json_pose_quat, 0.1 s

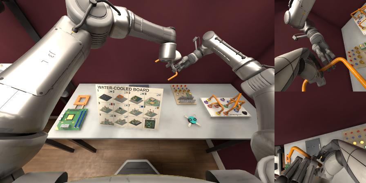R 698 -269 1094, -46 85 -26, 53 3 -84, 30, tips 15 27 135, 26 74 136, 6 74 135, -11 43 71. L 719 -244 1105, 53 3 -85, -47 84 -26, 0, tips 18 -41 122, 19 -63 123, 7 -48 68, -11 -46 60. Base. Camera 137 -4 1456, 68 0 -74, -1 -100 0
{"right": {"position": [0.698, -0.269, 1.094], "rotation": [0.609, -0.696, -0.381, -0.003], "gripper": 0.030, "thumb": [0.015, 0.027, 0.135], "index": [0.026, 0.074, 0.136], "middle": [0.006, 0.074, 0.135], "ring": [-0.011, 0.043, 0.071]}, "left": {"position": [0.719, -0.244, 1.105], "rotation": [0.270, -0.274, 0.921, -0.062], "gripper": 0.000, "thumb": [0.018, -0.041, 0.122], "index": [0.019, -0.063, 0.123], "middle": [0.007, -0.048, 0.068], "ring": [-0.011, -0.046, 0.060]}, "base": [0.000, 0.000, 0.000]}

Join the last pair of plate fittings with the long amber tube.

{"right": {"position": [0.697, -0.268, 1.095]}, "left": {"position": [0.719, -0.244, 1.104], "thumb": [0.019, -0.052, 0.117], "index": [0.021, -0.052, 0.117]}}
